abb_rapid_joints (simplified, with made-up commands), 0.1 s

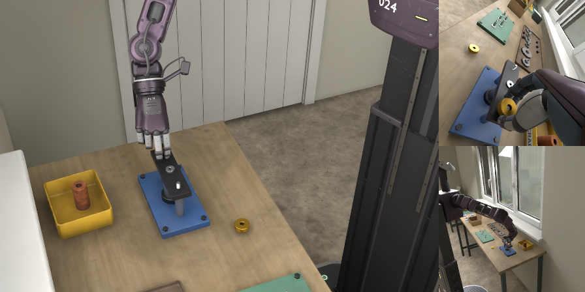R joints 50 74 -99 86 -37 24 86, 367 -337 108, 0 0 -100, 56 83 0, 25, tips 12 20 105, 20 57 106, 5 57 105, -8 34 55, -18 33 50. Torso joints 872. Base. Camera 929 442 939, -51 -55 -65, -73 68 0
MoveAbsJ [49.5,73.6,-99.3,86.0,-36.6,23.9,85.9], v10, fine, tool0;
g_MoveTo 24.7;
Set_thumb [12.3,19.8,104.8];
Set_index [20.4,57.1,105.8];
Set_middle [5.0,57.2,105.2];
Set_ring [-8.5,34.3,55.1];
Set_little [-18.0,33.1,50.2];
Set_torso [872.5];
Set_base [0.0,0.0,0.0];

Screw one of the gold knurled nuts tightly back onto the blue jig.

g_MoveTo 9.1;
Set_thumb [13.8,35.2,99.9];
Set_index [18.9,51.1,103.3];
Set_middle [5.0,53.6,102.8];
Set_ring [-8.5,34.3,54.1];
Set_little [-18.0,33.1,48.7];
